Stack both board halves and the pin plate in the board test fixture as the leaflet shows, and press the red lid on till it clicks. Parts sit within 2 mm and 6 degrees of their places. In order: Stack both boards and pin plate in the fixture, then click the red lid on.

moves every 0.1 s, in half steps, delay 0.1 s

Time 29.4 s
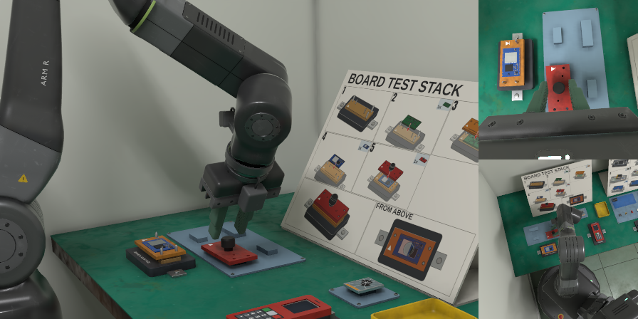C512 R493587531474585546588500548034e445466500

R498518500
R498510500
R498506500
hold
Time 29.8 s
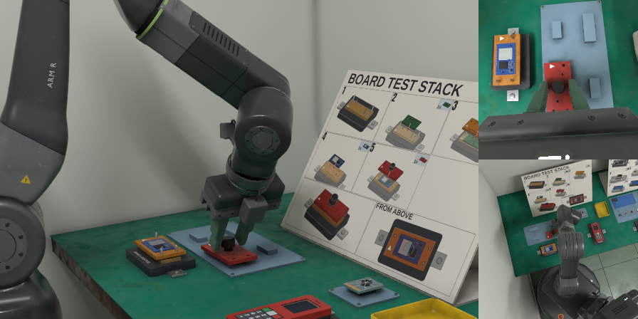C512 R493590531474585546588500548034e449467501

hold
R500498502500498500466
hold
hold
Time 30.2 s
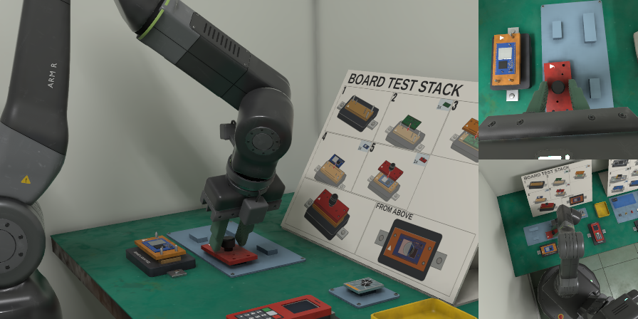C512 R493590531474585546587500549034e449468502

R498500500
hold
hold
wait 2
R498486500
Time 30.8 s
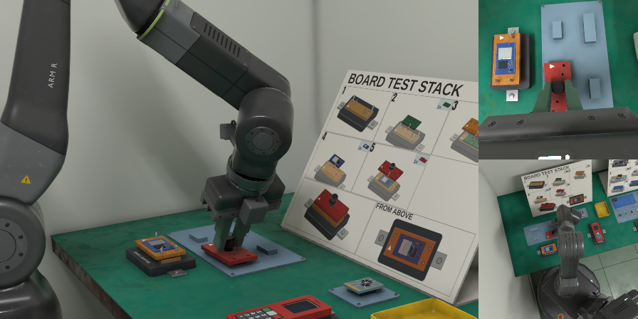C512 R493590531474585546587500549021e449468502

R492472500
R471464502500502498500
R446464503
R421470507502502500500
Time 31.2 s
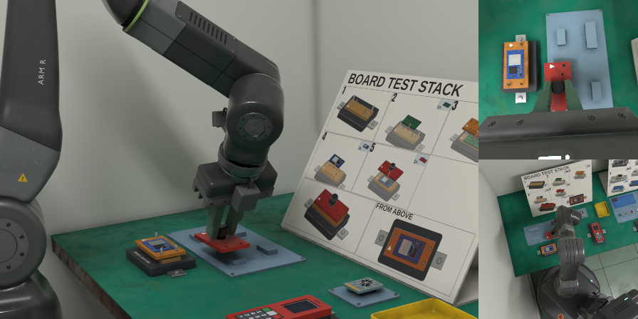C512 R489585531475585546588500548021e443466500

R407482508
R415492505500502500500
R434500503500502500500
R456506503
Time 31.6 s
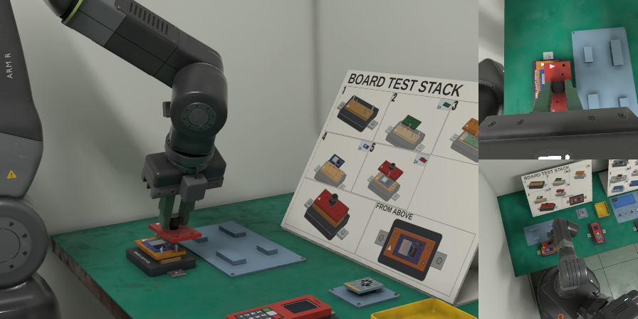C512 R470581532476585547588499547021e423463495

R477508503
R490506500
hold
R500498500
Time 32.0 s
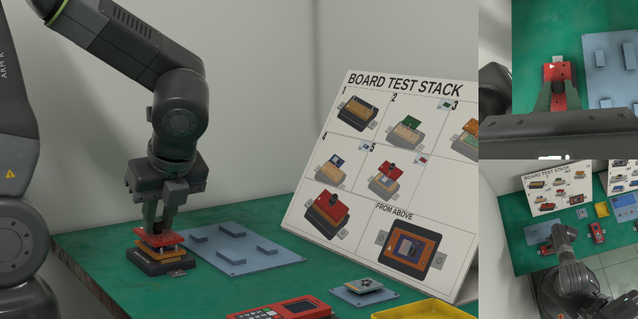C512 R466583533476585547589500546021e419463494

hold
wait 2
R500500500
R500502500
R502504502
